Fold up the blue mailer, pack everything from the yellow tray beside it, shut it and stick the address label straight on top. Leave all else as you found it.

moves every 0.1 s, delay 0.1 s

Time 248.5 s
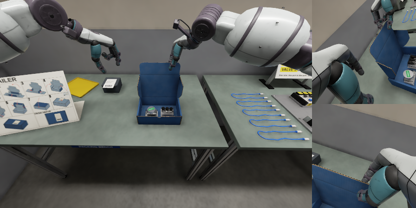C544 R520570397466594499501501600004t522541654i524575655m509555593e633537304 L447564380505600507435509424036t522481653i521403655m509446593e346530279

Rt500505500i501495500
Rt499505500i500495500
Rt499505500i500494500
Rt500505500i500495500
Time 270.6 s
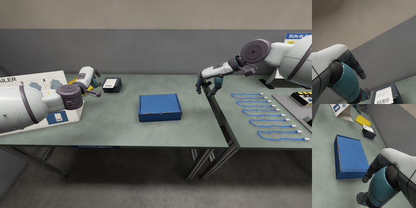C544 R564594369500600500414500552016t521533653i523583655m509555593e658530271 L415597402501569572514571431013t521465653i523418655m509445593e339549265

L498543513e509516514
L498541513e509515514
L499540512e510516514
L499538511e510516513
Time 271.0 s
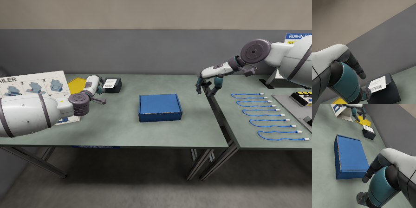C544 R564595369500600500414500552016t521533653i523583655m509555593e659529270 L414615407501570572514571431013t521465653i523418655m509445593e342556270

R500499500 L500524514501500500500e510512513
L500515516e509508513
L500506518
L500502518
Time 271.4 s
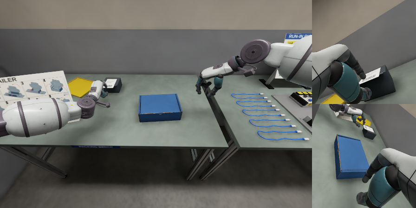C544 R564595369500600500414500552016t521533653i523583655m509555593e658530271 L414625415501569572513571431013t521465653i523418655m509445593e347562277

L500501518
L500501517
L501500511
hold
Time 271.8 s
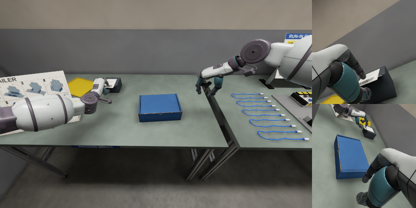C544 R564595369500600500414500552016t521533653i523583655m509555593e658529271 L414626421501569572513571431013t521465653i523418655m509445593e350563281

hold
Lt500498500i500502500
Lt500495500i500505500
hold
